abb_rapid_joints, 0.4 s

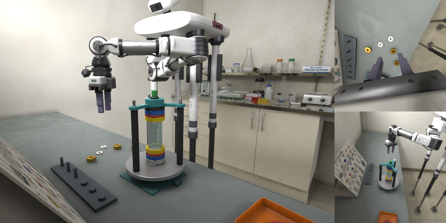R joints -72 103 84 116 76 89 19, 661 94 163, 0 0 -100, -90 -45 0, 40. Torso joints 677. Base. Camera 1073 735 302, -76 -62 -20, -63 78 0
MoveAbsJ [-72.3,103.2,84.4,116.4,75.8,89.0,19.0], vmax, fine, tool0;
g_MoveTo 39.6;
Set_torso [677.2];
Set_base [0.0,0.0,0.0];

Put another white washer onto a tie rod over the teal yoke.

MoveAbsJ [-69.0,96.6,96.5,118.5,87.4,81.0,14.7], vmax, fine, tool0;
